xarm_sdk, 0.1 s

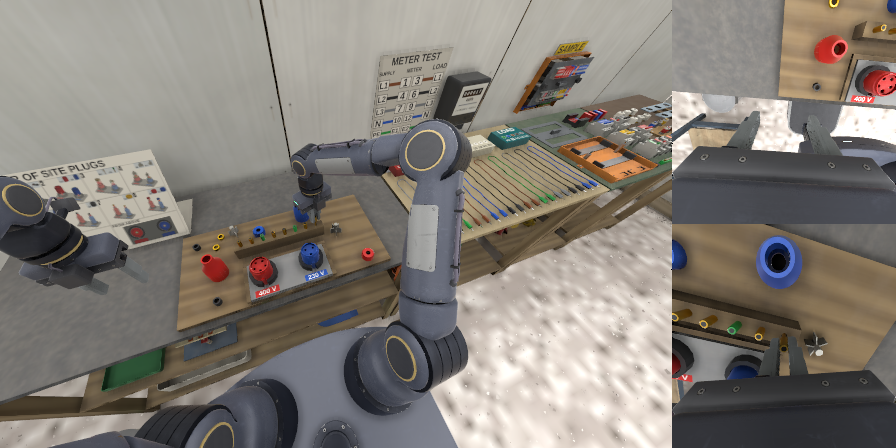R 519 -122 106, 0 0 -100, 34 -94 0, 11. L 368 318 249, 0 0 -100, 0 -100 0, 63. Base. Camera 44 -25 678, 58 -21 -78, -34 -94 0
right.set_servo_cartesian([519.3, -122.2, 106.4, 180.0, 0.0, 19.9])
right.set_gripper_position(82)
left.set_servo_cartesian([367.9, 317.6, 249.3, 180.0, -0.2, 0.2])
left.set_gripper_position(489)
base.move(0.0, 0.0, 0.0)

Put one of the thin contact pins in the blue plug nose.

right.set_servo_cartesian([517.1, -121.8, 135.7, 180.0, 0.0, 20.0])
right.set_gripper_position(0)
left.set_servo_cartesian([367.8, 317.6, 249.3, 180.0, -0.2, 0.2])
base.move(-0.1, -0.1, 0.0)
